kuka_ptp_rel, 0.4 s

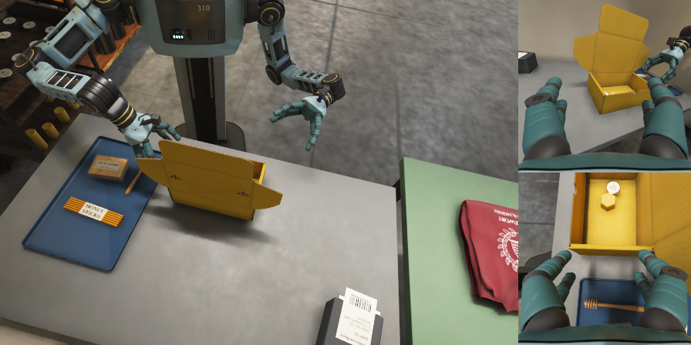R joints 58 48 -52 110 -96 76 -109, 488 -93 916, 18 53 -83, 95 -30 1, 89, tips 19 -53 131, 19 53 131, -19 53 131, -19 -53 131. L joints -9 14 33 123 94 -73 45, 460 271 958, 70 -71 -7, -69 -70 18, 112, tips 19 66 131, 19 -66 131, -19 -66 131, -19 66 131. Torso joints 614. Base. Camera 990 49 1603, -52 14 -85, 12 99 9

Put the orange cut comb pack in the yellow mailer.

R: PTP_REL {A1 -3.97, A2 12.60, A3 3.79, A4 -0.54, A5 7.28, A6 2.20, A7 -12.91}
R: GRIP(89.5)
